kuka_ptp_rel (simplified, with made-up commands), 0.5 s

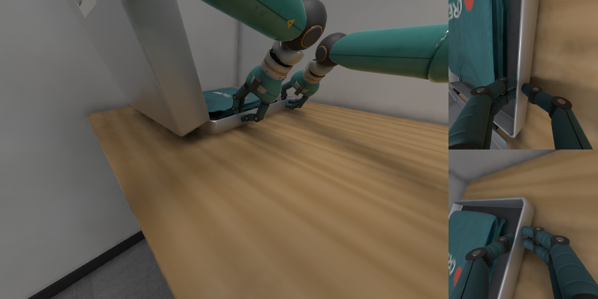R joints 79 35 -33 47 41 -48 148, 817 -249 30, 72 6 -70, -40 -78 -48, 6, tips 0 -18 145, 12 4 145, -12 5 145. L joints 112 4 -93 43 -113 81 -68, 641 -55 32, 45 33 -83, -59 -59 -56, 1, tips 0 5 143, 12 -13 146, -12 -13 146. Torso joints 422. Base. Head 0 30. Camera 193 0 179, 87 0 -50, 0 -100 0

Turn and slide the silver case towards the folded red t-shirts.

R: PTP_REL {A1 -0.10, A2 0.10, A3 0.01, A4 0.31, A5 -0.08, A6 -0.11, A7 0.16}
R: GRIP(0.0)
R: SET_index({index_x 0.0, index_y 1.8, index_z 1.6})
L: PTP_REL {A1 0.04, A2 0.12, A3 0.00, A4 0.30, A5 -0.02, A6 0.08, A7 0.17}
L: GRIP(0.0)
SET_base({forward -10.0, left 29.0, turn_left -2.62})
